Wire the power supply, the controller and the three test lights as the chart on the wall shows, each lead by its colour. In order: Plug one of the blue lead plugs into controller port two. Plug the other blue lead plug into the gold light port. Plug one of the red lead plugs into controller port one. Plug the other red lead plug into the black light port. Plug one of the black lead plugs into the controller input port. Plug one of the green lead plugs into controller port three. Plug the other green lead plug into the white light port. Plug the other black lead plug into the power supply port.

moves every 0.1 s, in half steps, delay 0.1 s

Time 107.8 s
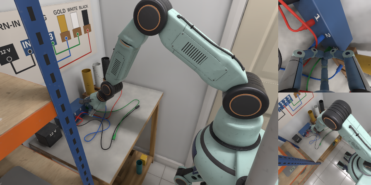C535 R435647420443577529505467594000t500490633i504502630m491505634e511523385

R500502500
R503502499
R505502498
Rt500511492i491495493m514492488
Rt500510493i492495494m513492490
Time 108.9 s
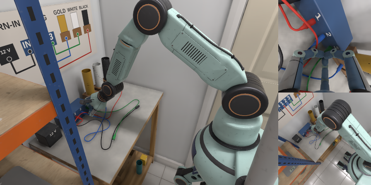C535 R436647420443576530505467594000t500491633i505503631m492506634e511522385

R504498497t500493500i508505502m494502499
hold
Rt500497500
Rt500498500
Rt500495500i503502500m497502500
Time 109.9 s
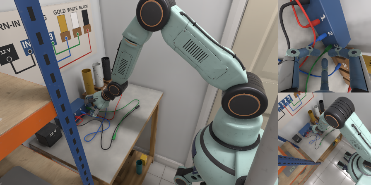C535 R439644418434572522492465593022t500479633i516509632m484509632e515519388

R528484485503464512500
R530486479501464512500
R533488478501464512500t500501500
R535492475499464511500
R537494474498462508500
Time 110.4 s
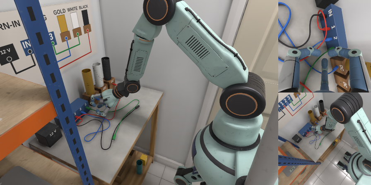C535 R446640413424565502469461587021t500481632i516509632m484509632e519517393

R537496474499462506500
R540498473499462506500
R538502472498462504500
R538504472499462502500
R537506474501462498500
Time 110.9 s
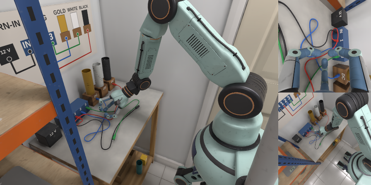C535 R457639404425561474443460571020t500482632i516509632m484509632e524517400

R536506473502460496500
R534508472502460496500
R532510476503462495500
R529510476506464492500
R527512477508464493500
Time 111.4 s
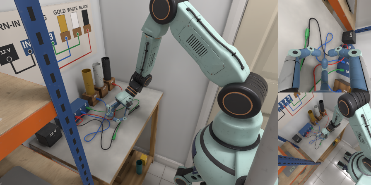C535 R467641396441564451420461546020t500482632i516509632m484509632e525518403

R523512480508464493500
R520514483509464491500
R514514485511464492500
R511512487512466493500
R508512493512470493500
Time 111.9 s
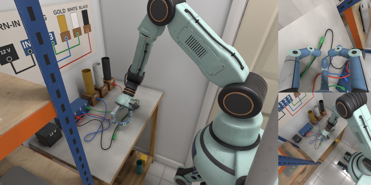C535 R473645390464572441407464512020t500482632i516509632m484509632e523519402

R504510495510476494500
R502508496507482495500
R500506500505488498500
R500504500503492499500
hold
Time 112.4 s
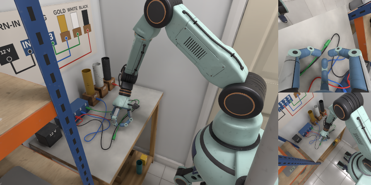C535 R475647389479578441406468492020t500482632i516509632m484509632e520521400

hold
R494502479503496499500t500499500i501500500m499500500
R490506462505492498500
R488508461505490498500
R489510468505490498500
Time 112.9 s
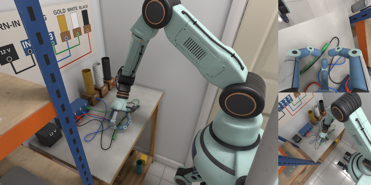C535 R473648384482579442406469487022t500481633i516509632m484509633e519520397

R493514474505490498500
R494516481507492499500
R495518487
R498518490
R498518495
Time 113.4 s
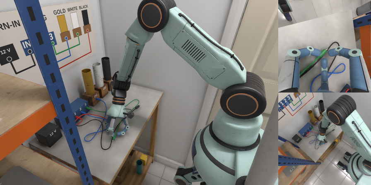C535 R472653378487582445407471479022t500481633i516509633m483509633e515522393

R499516497
hold
hold
Rt500505500i496498500m504498500
hold
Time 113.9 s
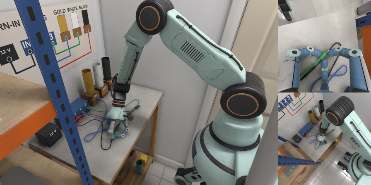C535 R471655378487582445406471479021t500481632i516509633m484509632e513524393

Rt500505500i496498500m504498500
R500502500t500504500i496498500m504498500
Rt500499500i496498500m500499500
Ri496498500m499500500
Rt500501499i498499499m502498499
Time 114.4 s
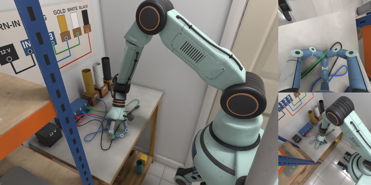C535 R471655378487582445406471479012t500485632i511506633m487508633e513524393

Rt500505498i496498497m506496497
R500498500
R500490500i496498497m505496496
R513486495t500505497i497498498m505495496
R538488485i497498498m506495495
